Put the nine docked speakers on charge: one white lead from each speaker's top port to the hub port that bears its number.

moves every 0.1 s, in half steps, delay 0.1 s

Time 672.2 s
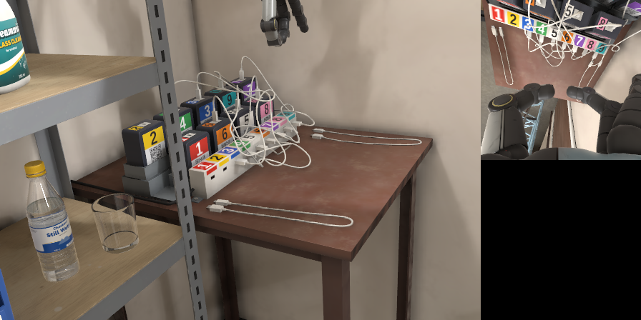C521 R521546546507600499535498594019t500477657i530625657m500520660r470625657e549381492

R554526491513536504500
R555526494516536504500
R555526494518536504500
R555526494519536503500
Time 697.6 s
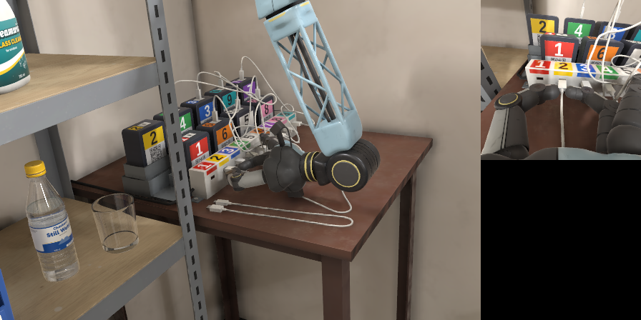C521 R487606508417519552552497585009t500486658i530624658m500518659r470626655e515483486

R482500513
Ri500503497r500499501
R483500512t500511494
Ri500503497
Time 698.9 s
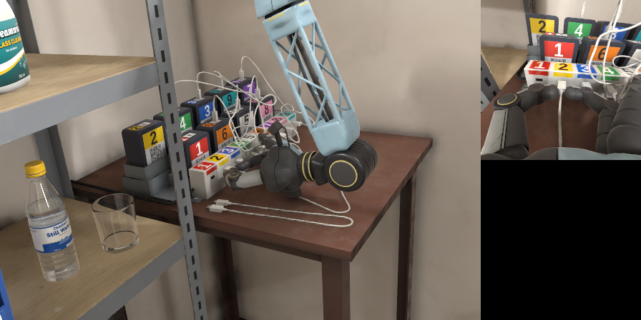C521 R486606508416519552552497585009t500484657i530626656m500517658r470626656e514483485

R478502518
R477500520
R478500518
hold
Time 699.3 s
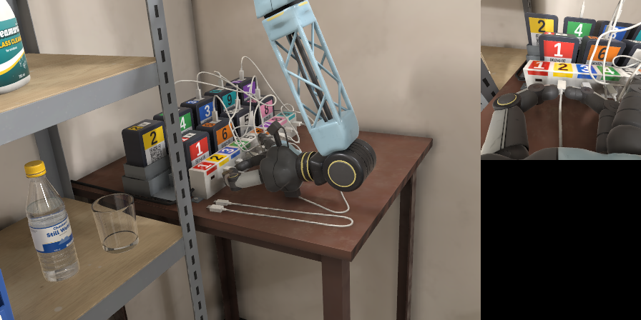C521 R486606509417519552553497585009t500484657i530626656m500517658r470626656e514483486

Rt500509496
hold
Rm500486493
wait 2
R485500513
R489502508
R496502504
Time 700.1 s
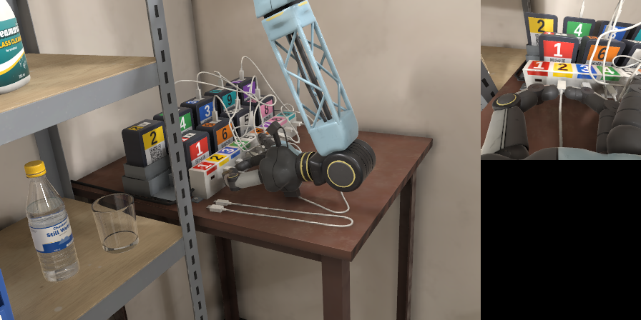C521 R486606509417519553553496585009t500484656i530626656m500516658r470626656e514483486

R500504500
R502504501
hold
hold
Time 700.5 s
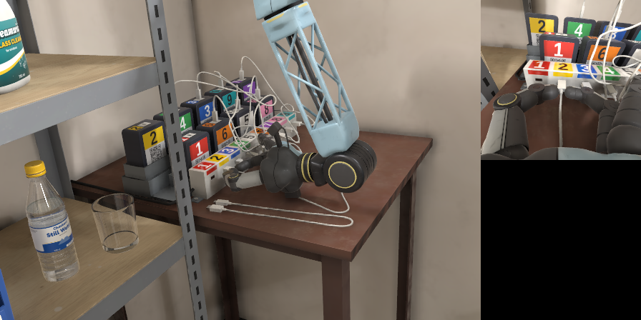C521 R486606509417518552552496585009t500484657i530626656m500516659r470626656e514483486

R500502500t500493501i500499500m500504502r500498501
R503502499t500489501m500507502r500498502
R504502497t500487501i500501499m500508502
R506500496t500493500m500509502
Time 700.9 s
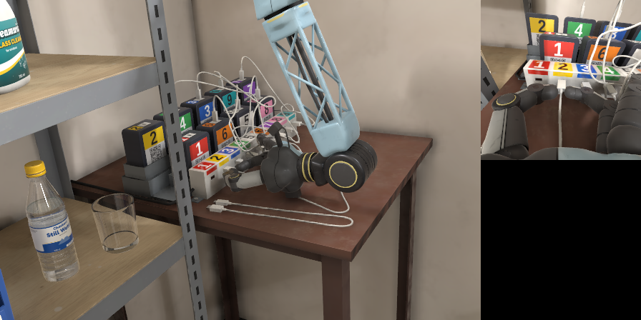C521 R486606509416518552552496585013t500481658i530622659m500517659r470625656e514483486

R509498496498500499500t500499500m500508502
R515496492497500496500i500503497
R521494484496502494500m500505501r500499501
R529492477496502491500m500503501
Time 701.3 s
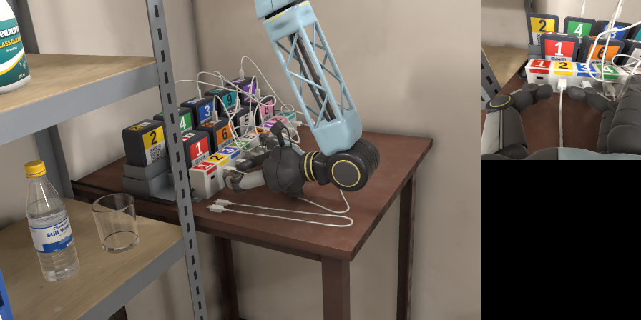C521 R488606507417520551552497585026t500475658i530624658m500524661r470625657e514482486

R538488468493504487500i500503497m500499500e493474496
R546484462492506485500m500496499r500500499e490468493
R541484462491506487500r500500499
R530488470494504490500m500497499r500501499
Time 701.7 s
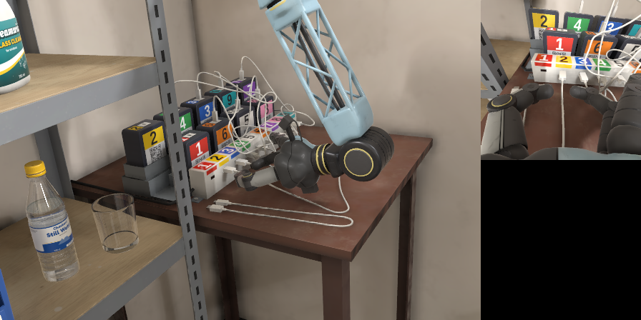C521 R497604501421530553554496584026t500475658i530622659m500524661r470623658e513476485

R516492486496502494500
R506498496
hold
hold
